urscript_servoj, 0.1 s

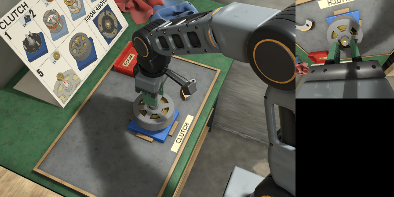R joints 23 14 114 0 52 157, 428 -153 133, 1 0 -100, -1 100 0, 30. Torso joints 470. Base. Camera 180 355 822, 29 -56 -78, -90 -44 -2
servoj([0.3959, 0.2395, 1.9926, 0.0039, 0.9048, 2.7322])
rq_move(172)
set_torso([0.470])
set_base([0.000, 0.000, 0.0000])

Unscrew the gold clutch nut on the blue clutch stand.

servoj([0.3944, 0.2700, 2.0131, 0.0042, 0.8517, 2.7330])
set_base([0.000, 0.000, 0.0002])
